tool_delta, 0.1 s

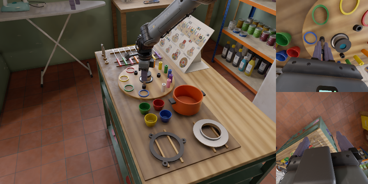R -403 417 1340, 0 100 0, 4 0 100, 94. L 36 638 852, 0 100 0, 18 0 98, 11. Base. Camera 735, 0 65 76, 100 0 0

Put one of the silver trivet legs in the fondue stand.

R500500500 L500500505500500500513 B500500500
